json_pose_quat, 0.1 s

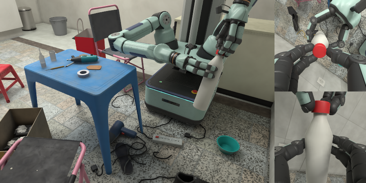R 594 276 645, 23 97 0, 91 -22 36, 50, tips 0 -42 176, 15 31 177, -15 31 177. L 554 283 728, 36 -8 -93, -80 -53 -26, 22, tips 0 24 175, 15 -23 177, -15 -18 177. Camera 1383 370 1011, -72 -43 -54, -52 86 2
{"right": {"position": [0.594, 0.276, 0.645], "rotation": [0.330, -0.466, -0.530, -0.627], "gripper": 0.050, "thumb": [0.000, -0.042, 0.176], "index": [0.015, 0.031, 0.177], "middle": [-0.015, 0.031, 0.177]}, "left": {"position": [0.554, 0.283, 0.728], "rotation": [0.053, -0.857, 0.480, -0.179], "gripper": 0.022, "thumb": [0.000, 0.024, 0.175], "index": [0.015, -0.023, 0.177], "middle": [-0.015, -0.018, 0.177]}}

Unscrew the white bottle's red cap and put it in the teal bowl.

{"right": {"position": [0.593, 0.277, 0.644], "rotation": [0.329, -0.465, -0.530, -0.628], "gripper": 0.036, "thumb": [0.000, -0.008, 0.165], "index": [0.015, 0.004, 0.167], "middle": [-0.015, 0.005, 0.169]}, "left": {"position": [0.553, 0.281, 0.728], "rotation": [0.018, -0.931, 0.316, -0.184], "gripper": 0.007, "thumb": [0.000, -0.004, 0.162], "index": [0.015, 0.001, 0.168], "middle": [-0.015, 0.005, 0.168]}}
